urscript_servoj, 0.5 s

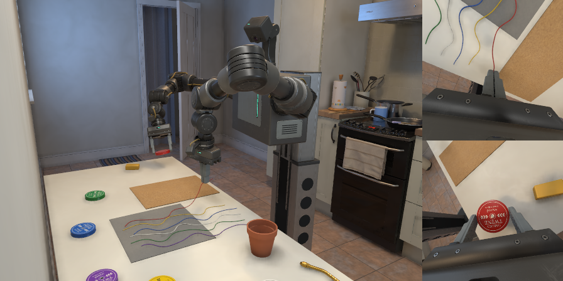R joints 97 58 -110 116 -42 16 79, 465 -230 75, 2 61 -79, 95 -26 -17, 69. L joints 115 34 -123 129 -60 7 -154, 411 226 87, -4 -6 -100, 43 -90 4, 0. Torso joints 713. Base. Camera 768 1237 503, -34 -91 -25, -94 35 0
servoj([1.6871, 1.0187, -1.9204, 2.0277, -0.7414, 0.2733, 1.3762]) # right
rq_move(94) # right
servoj([2.0072, 0.5973, -2.1381, 2.2573, -1.0486, 0.1294, -2.6811]) # left
rq_move(254) # left
set_torso([0.713])
set_base([0.000, 0.000, 0.0000])

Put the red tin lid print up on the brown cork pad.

servoj([1.5649, 0.9975, -1.8190, 2.0598, -0.5722, 0.2542, 1.7500]) # right
rq_move(108) # right
servoj([2.0031, 0.6423, -2.0797, 2.1519, -1.0105, 0.2554, -2.4319]) # left
rq_move(250) # left
set_base([0.000, 0.000, -0.0005])
